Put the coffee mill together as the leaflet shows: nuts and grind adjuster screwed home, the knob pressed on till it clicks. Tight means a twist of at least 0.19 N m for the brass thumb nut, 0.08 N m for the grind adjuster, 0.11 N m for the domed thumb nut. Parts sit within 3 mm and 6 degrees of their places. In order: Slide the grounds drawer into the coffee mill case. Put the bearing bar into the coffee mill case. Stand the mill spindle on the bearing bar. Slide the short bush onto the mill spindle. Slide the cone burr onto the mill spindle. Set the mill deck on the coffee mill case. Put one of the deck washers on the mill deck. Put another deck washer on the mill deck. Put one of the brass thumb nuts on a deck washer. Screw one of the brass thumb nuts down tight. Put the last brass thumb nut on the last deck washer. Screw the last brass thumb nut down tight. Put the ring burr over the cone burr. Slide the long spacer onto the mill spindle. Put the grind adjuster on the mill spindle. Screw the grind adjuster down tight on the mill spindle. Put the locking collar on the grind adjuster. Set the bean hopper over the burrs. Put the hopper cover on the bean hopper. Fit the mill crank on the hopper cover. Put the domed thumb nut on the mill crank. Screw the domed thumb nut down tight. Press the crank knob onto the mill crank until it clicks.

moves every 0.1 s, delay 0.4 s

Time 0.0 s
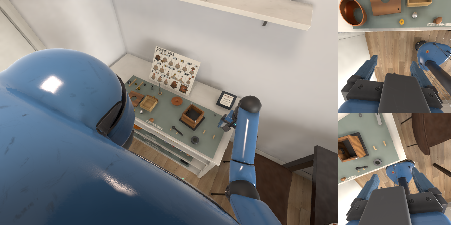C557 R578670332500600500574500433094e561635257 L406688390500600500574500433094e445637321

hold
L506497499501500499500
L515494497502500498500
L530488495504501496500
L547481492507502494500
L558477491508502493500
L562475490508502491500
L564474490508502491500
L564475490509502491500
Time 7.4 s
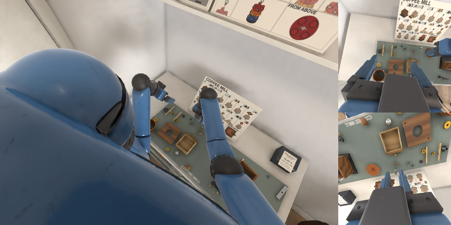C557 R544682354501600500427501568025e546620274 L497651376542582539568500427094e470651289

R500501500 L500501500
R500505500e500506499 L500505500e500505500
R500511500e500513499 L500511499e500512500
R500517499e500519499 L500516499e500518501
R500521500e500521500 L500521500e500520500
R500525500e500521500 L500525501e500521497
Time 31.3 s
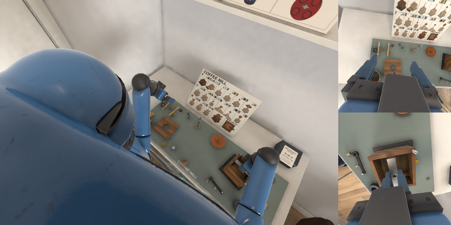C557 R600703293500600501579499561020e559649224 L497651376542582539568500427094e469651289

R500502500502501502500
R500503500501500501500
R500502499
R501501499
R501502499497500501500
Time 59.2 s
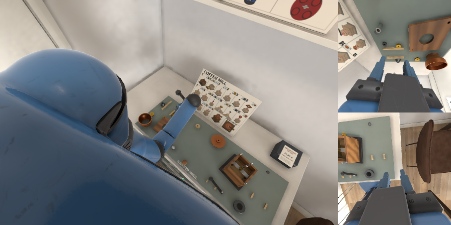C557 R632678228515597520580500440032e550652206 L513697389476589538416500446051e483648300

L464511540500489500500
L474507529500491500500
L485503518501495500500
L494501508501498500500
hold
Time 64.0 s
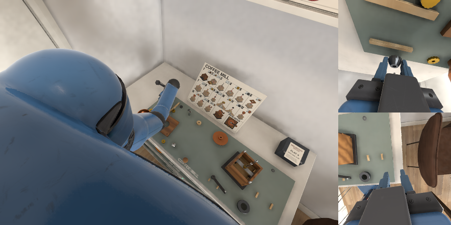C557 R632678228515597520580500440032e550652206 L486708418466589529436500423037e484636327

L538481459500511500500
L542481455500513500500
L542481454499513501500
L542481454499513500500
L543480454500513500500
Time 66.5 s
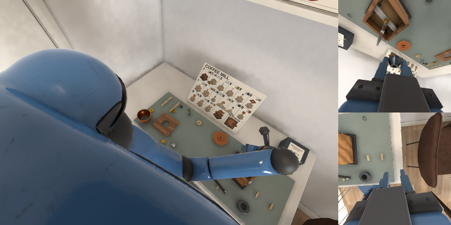C557 R632678228515597520580500440032e550652206 L595660301512589544404499527037e514639277

hold
hold
hold
L500500500
L501502500
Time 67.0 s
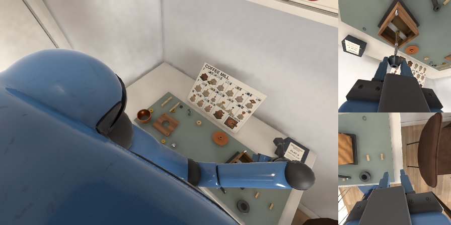C557 R632678228515597520580500440032e550652206 L601662294515589543406500534037e518637275

L501504501
L500506501
L499511500
L499514500
L500516499
L500516499
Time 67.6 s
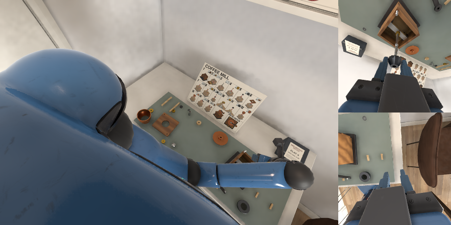C557 R632678228515597520580500440032e550652206 L601663295515589543406500534037e517638275

L499517500
L500517500
L500519500
L500522500
L499525500
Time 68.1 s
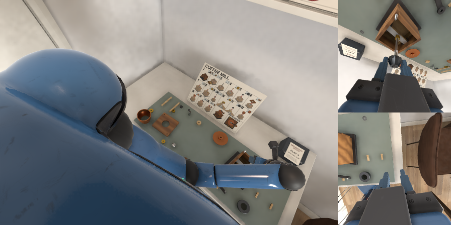C557 R632678228515597520580500440032e550652206 L601672295515589543406500534037e515639275

L499526500
L500524499
L500520499
L500513500
L500506500
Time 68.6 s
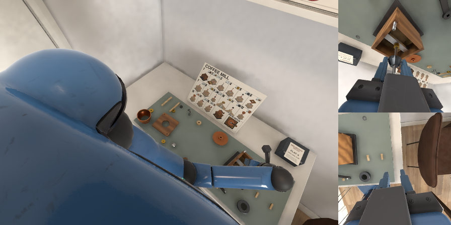C557 R632678228515597520580500440032e550652206 L601684295515589543406500534037e513640275

L500502500
hold
hold
L500500500500500500512
hold
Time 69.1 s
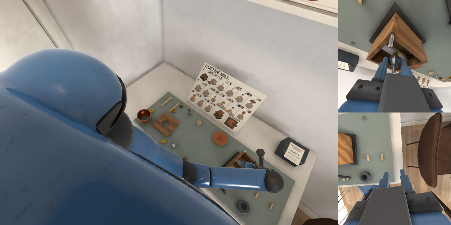C557 R632678228515597520580500440032e550652206 L601693295515589543406500534037e512641275

hold
hold
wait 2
L499498500
L499496500
L500486500
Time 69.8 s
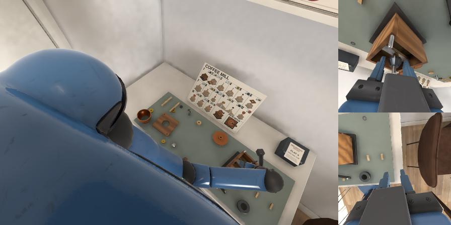C557 R632678228515597520580500440032e550652206 L601693295515589543406500534049e512641275

L500472500
L500459500
L500451500
L499450501501499501504
L496454503501498501500
L488465508500495500500
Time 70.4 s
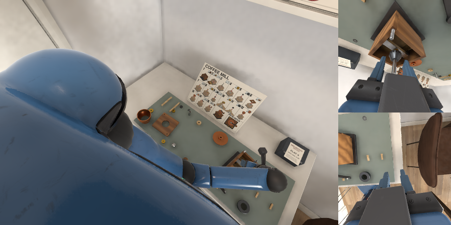C557 R632678228515597520580500440032e550652206 L601684295516589543406500534049e513640275

L476480516500491500500
L466495524500488500500
L459508529500485499500
L454517531500483499500
L451521533500482499500
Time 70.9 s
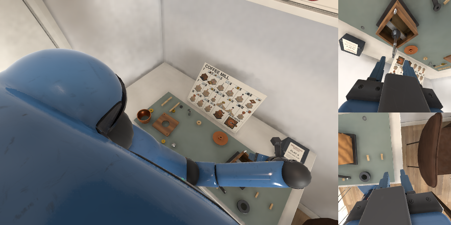C557 R632678228515597520580500440032e550652206 L597660297513589544404500529053e515639276

L450524533500483501500
L449525533500483502500
L449525532500483502500
L448524532500483501500
L448524531500484501500
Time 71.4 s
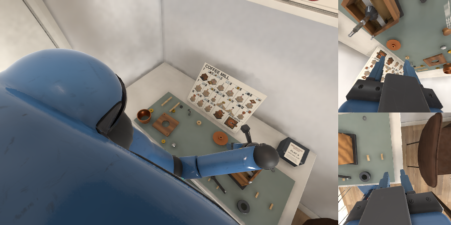C557 R632678228515597520580500440032e550652206 L573667314501589546400502499053e497647281

L448523530501484501500
L448523529501484500500
L447523528500485500500
L447522528500485500500
L446522527501485501500
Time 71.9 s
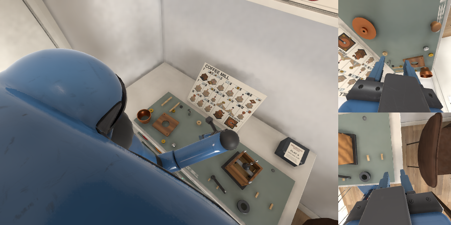C557 R632678228515597520580500440032e550652206 L544681332485589543406500467053e478651281

L445523525501485501500
L445523525500484500500
L448522523500485500500
L451520520501486501500
L461516516501489501500
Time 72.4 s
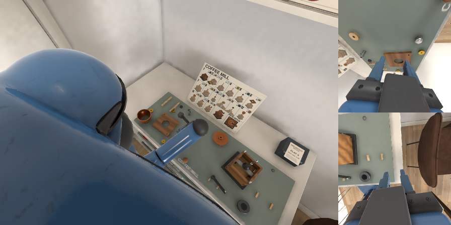C557 R632678228515597520580500440032e550652206 L513694347473589536420500441053e466652276

L474511511501493500500
L487505507501497500500
L495502503500499501500
hold
hold
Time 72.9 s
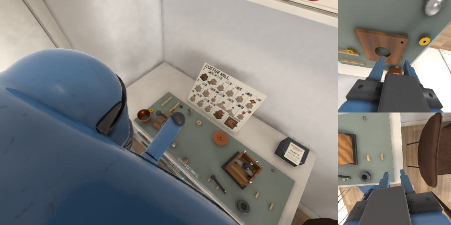C557 R632678228515597520580500440032e550652206 L488705357465589528437500422053e466651273

L501503500
L501507500
L501512500
L501515501
L501513501
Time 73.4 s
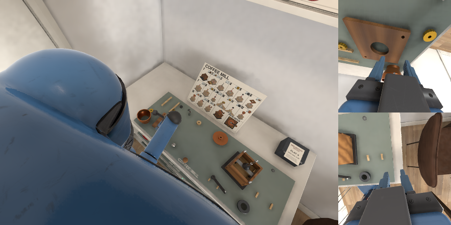C557 R632678228515597520580500440032e550652206 L485706359464589527439500421053e466651273

L500509500
hold
L500501499
L500500499500500499477
hold
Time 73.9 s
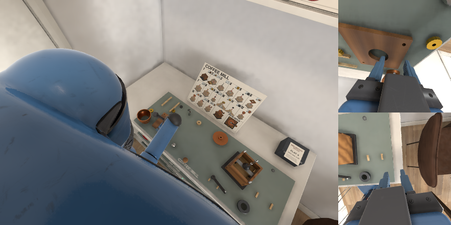C557 R632678228515597520580500440032e550652206 L486712359464589527439500421053e467651274

hold
hold
hold
hold
hold
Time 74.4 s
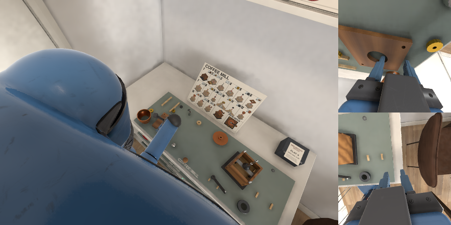C557 R632678228515597520580500440032e550652206 L486713359464589527439500421053e467651274

L500496501
L500493501
L500489500
L500486499
L500488500
